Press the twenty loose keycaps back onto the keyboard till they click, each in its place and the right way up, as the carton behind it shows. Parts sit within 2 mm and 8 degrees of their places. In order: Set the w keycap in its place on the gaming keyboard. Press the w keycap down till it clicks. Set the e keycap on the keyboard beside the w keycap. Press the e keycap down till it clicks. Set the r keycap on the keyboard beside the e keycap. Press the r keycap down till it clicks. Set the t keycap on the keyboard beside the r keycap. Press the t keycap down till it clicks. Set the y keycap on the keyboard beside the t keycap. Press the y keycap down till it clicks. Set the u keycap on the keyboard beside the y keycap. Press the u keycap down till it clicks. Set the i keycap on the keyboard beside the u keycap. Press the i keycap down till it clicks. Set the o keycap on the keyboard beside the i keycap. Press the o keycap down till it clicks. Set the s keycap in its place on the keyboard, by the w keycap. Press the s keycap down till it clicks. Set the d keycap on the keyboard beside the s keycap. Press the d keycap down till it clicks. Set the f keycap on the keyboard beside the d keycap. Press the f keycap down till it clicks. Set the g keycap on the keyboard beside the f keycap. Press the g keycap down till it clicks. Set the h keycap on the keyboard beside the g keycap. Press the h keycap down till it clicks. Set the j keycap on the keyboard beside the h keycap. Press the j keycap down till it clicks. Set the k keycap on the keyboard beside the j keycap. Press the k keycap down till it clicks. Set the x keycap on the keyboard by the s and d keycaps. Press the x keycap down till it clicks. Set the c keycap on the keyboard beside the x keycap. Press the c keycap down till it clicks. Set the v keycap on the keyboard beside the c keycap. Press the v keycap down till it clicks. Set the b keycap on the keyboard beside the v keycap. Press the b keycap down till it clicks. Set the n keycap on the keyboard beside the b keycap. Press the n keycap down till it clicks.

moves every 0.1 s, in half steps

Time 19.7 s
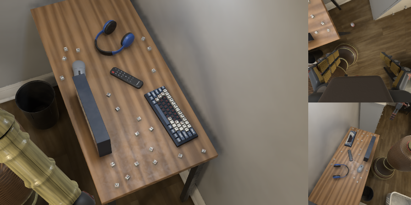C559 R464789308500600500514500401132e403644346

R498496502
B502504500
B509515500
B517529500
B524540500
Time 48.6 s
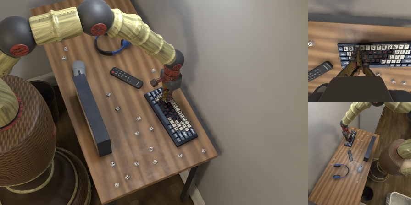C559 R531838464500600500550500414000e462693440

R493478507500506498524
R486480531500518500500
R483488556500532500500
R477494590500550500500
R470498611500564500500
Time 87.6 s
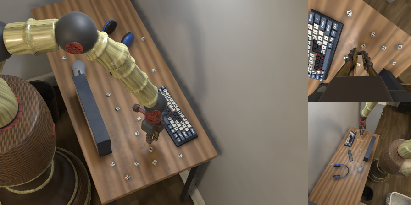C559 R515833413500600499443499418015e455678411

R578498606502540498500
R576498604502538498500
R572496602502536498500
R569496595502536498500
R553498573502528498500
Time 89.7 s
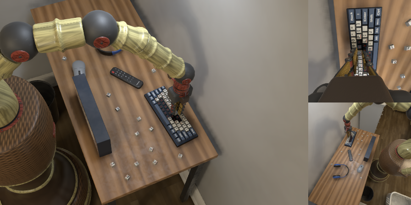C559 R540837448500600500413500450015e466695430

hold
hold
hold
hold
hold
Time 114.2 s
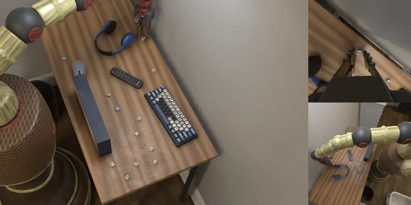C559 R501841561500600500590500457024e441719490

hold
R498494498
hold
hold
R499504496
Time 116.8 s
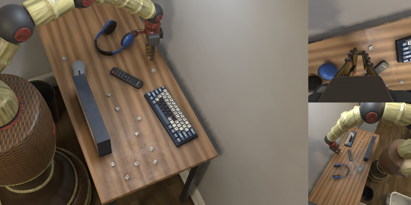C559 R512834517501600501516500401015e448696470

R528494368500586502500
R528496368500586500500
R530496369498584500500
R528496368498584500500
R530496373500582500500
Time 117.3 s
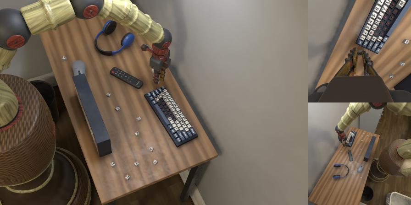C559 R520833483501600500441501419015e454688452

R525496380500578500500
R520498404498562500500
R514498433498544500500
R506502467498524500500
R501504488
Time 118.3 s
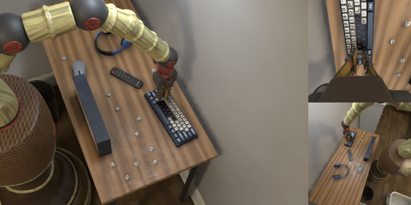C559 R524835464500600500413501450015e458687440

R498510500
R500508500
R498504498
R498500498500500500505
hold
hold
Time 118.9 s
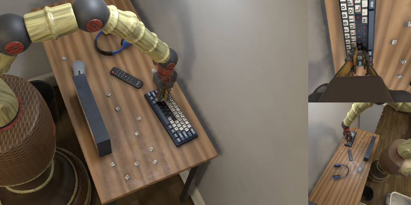C559 R525837465500600500414500450015e459689440

hold
hold
hold
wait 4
R498494498
R498490498500500498480
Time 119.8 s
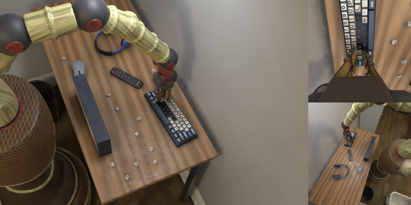C559 R525837465500600500414500450020e459689440

Re511502505
hold
hold
hold
hold
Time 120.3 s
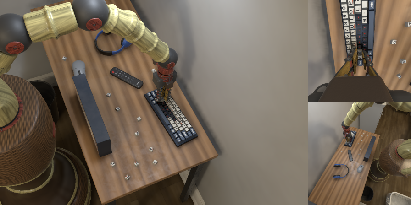C559 R525837465501600500414501450012e459688440

hold
hold
hold
R496504498
R496512498
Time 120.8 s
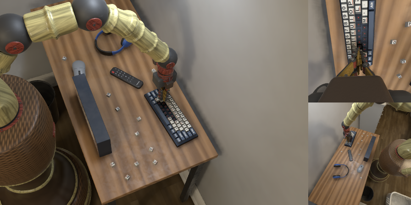C559 R525837465501600500414501450000e459689440

R492518497
R492516497
R489524495
R489530495
R487532494
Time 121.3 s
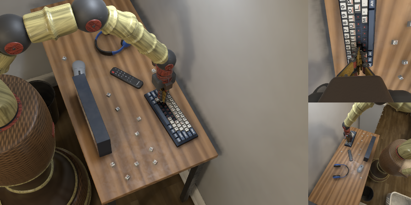C559 R524838465502600501414502450000e460690440

hold
hold
R493516495
R496504498
R498494498
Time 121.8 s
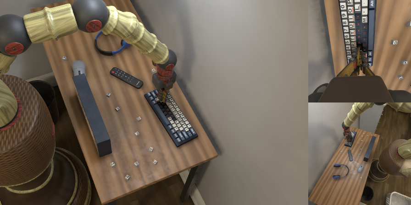C559 R524838465501600500414501450000e460690440

R498488498
R496482498500498500500
R493478495500494500524
R485482488500480500500
R477490477500462500500
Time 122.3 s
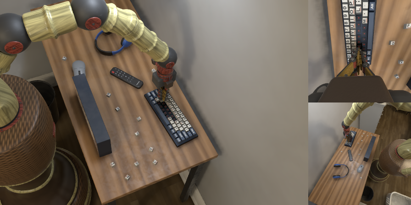C559 R523836464501600500417500444000e458687440

R466494466502440500500
R457494458502424500500
R449496453500416500500
R447496453500412500500
R447498453500410500500
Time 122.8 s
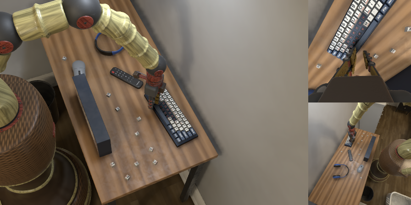C559 R512835454501600501470501405024e454680434

R450498451498410500500
R451498454498412500500
R455500458500420500500
R464512467500440502500
R477524477498460500500
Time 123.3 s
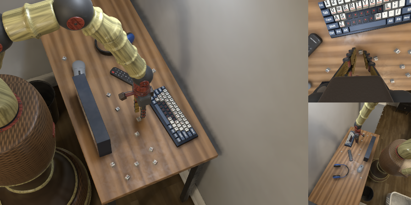C559 R501836443501600501541501409024e451676429

R489524489498478500500
R493518495
hold
R498500498
hold
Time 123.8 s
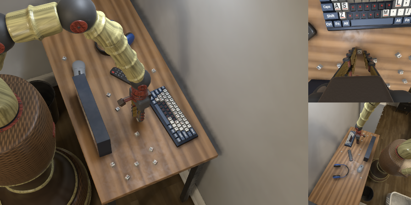C559 R499841441501600500549500413024e452679429

hold
R500504498
R498512498
R498512498
R498508500502500500490
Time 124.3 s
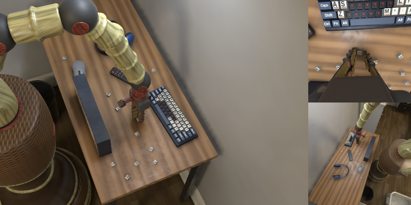C559 R499843441501600500549500413024e453681429

hold
hold
hold
hold
hold
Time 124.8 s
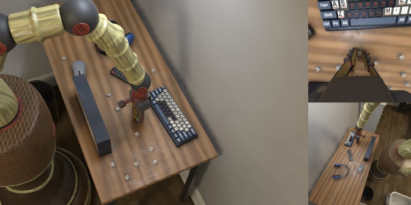C559 R499844442500600501549501413017e454681429

hold
hold
hold
R500490498500502500500
R502480500500506500500
R511460505500520498500
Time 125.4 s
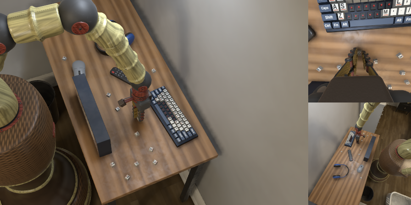C559 R500842442500600501546501411015e453680429

R520448515500538500500
R537452525500560500500
R546468532500576500500
R552484535500586500500
R554494535500590500500
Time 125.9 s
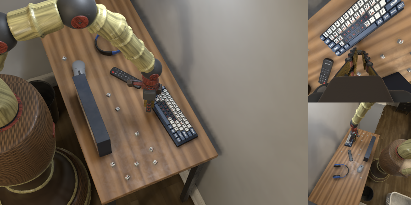C559 R511833450501600500485500401015e452677432

R552498535500590500500
R552496535500590500500
R550494534500586498500
R544496532502580498500
R533498524502562498500
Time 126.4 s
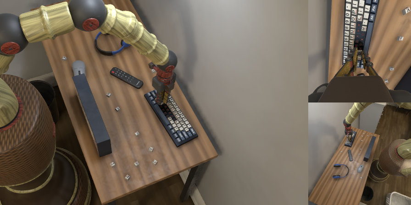C559 R524833459500600500421500439015e458685436

R522500515502542498500
R511502505502520500500
R502502500500508500500
R498500498
hold
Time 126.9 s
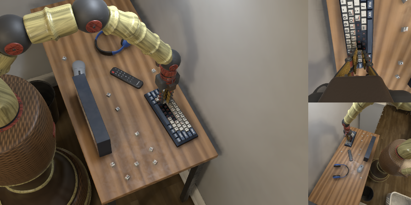C559 R527834461500600500413500451015e459687438

hold
R498504498
R498508498502498500500
R498512498
R498508498500498498500
R498504498
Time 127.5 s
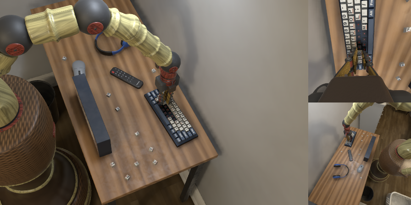C559 R527837460500600500413500450015e460689438

R498500500500500500505
hold
hold
hold
hold
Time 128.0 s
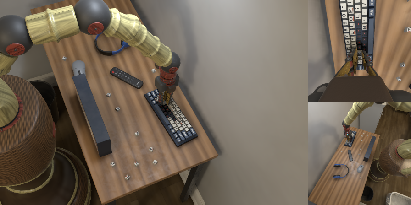C559 R527838461500600500413500450016e460690438

hold
hold
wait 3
R498494498
R498490498500500500480
hold
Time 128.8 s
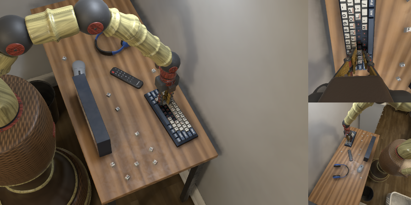C559 R527837461500600500413500450020e460689438

hold
hold
hold
hold
hold
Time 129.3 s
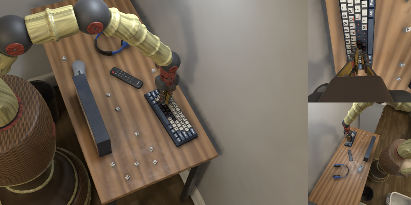C559 R527837461500600500413500450003e460689438

hold
R498498498
R498504498
R496510498
R494516497
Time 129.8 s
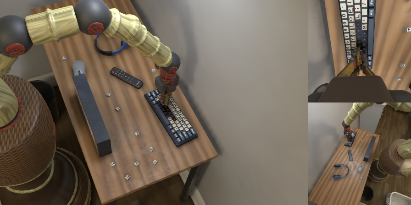C559 R527838460500600500413500450000e461690438

R492518497
R489526495
R487532494
R487532494
hold
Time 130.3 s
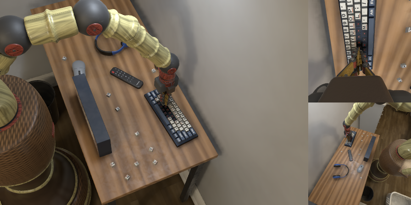C559 R527838460502600501413502450000e461691438

hold
R492518497
R496504498
R498496498
R498488498
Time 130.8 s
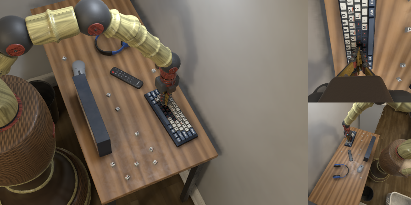C559 R527838461500600500413500450000e461691438

R495482495
R491478491500500498524
R481482477500498498500
R467488460500496500500
R450494433500494500500
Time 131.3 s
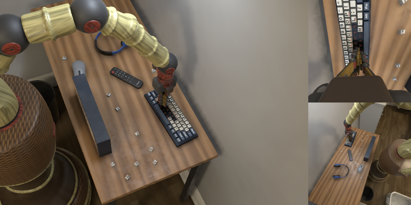C559 R523835456501600500414501449000e458685435

R436496416500494500500
R425498406500492500500
R425496404500492500500
R427498406500492502500
R434500415500494502500
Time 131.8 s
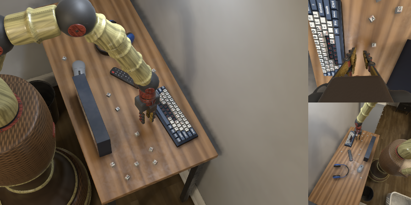C559 R505835433501600501418501443024e452676422

R450514435500494502500
R467524458
R483524478
R493516491498500500500
R496508498
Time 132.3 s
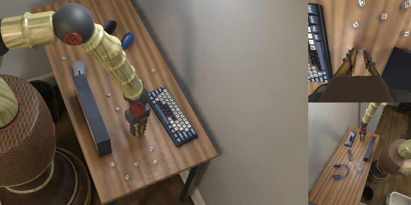C559 R498840423500600501419501441024e452677417

hold
hold
hold
R500504500
R500512500
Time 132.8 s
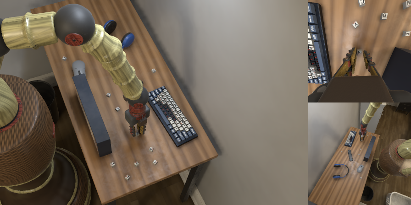C559 R498842423500600500419500441024e453678417

R498514500
R500508500500500500490
hold
R498498498
hold
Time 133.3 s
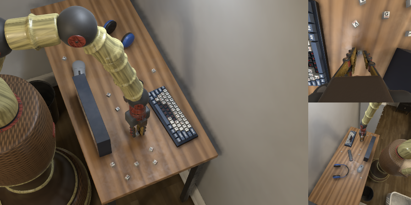C559 R498844423500600500419500441024e454680417

hold
hold
hold
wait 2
R500488500500498500500
R503476504500492500500
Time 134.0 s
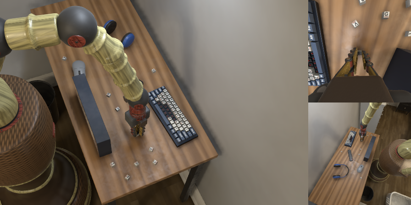C559 R498843423500600500420500440015e454679417

R520456521500474498500
R536444539500452500500
R555454557500428500500
R566474571500412500500
R571490575502404500500
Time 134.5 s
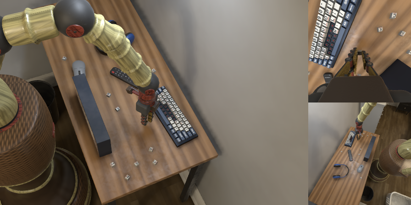C559 R509834435501600500458500409015e453676424

R573494578502402500500
R569498575500404500500
R566496571500408498500
R552496555502426498500
R536498539502448498500
